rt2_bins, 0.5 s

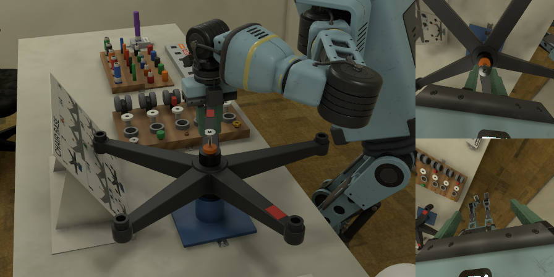R 402 -159 455, 0 0 -100, 0 -100 0, 110. L 197 518 223, -1 0 -100, -66 -75 1, 26. Base. Camera -319 1386 803, 44 -73 -52, -86 -51 0

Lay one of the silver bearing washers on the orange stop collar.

0 128 128 128 128 128 128 0 127 129 119 128 128 128 221 128 128 128
